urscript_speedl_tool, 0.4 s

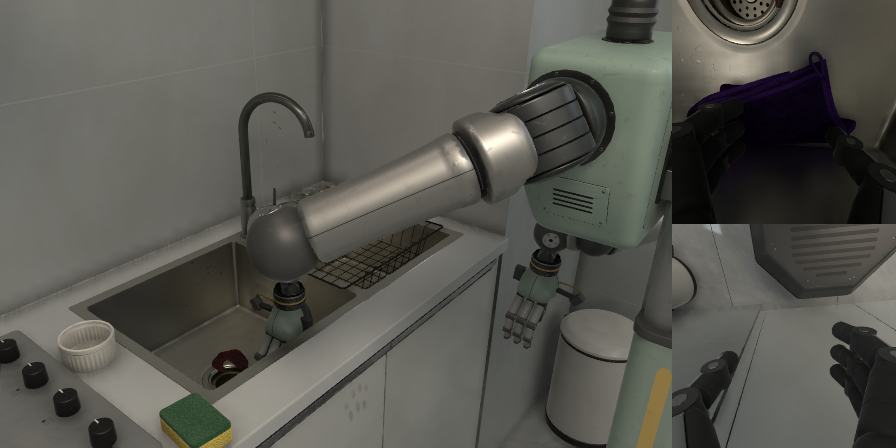R 423 775 1131, -7 100 5, -64 -1 -76, 89, tips 0 -54 145, 23 53 147, 0 53 147, -23 53 147. L -88 765 976, 0 100 -1, 65 1 76, 78, tips 0 50 145, 23 -46 146, 0 -46 146, -23 -46 146. Camera 826, 0 42 91, 100 0 0

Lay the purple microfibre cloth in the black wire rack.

speedl(in_tool([0.000, 0.000, 0.000, 0.00, 0.00, 0.00]), a=5) # right
rq_move(74) # right
set_thumb([0.000, 0.000, 0.000]) # right
set_index([0.000, 0.000, 0.000]) # right
set_middle([0.000, 0.000, 0.000]) # right
set_ring([0.000, 0.000, 0.000]) # right
speedl(in_tool([0.001, 0.000, 0.087, 0.00, 0.00, 0.00]), a=5) # left
rq_move(120) # left
set_thumb([0.000, -0.011, -0.001]) # left
set_index([0.000, 0.013, 0.000]) # left
set_middle([0.000, 0.013, 0.000]) # left
set_ring([0.000, 0.013, 0.000]) # left
